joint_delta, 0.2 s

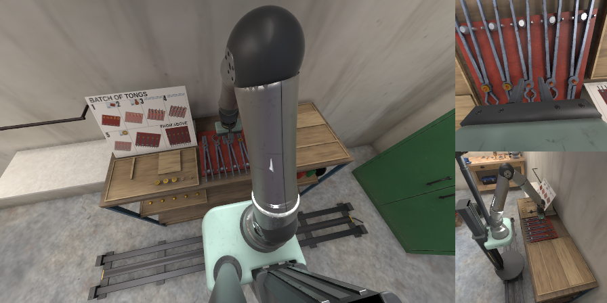R joints -21 21 -15 126 10 34 -2, 434 49 81, 0 0 -100, 0 100 0, 28. Torso joints 508. Base. Camera 0 137 685, 52 -10 -85, -19 -98 0

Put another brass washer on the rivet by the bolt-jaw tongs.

R432485509523492491581500
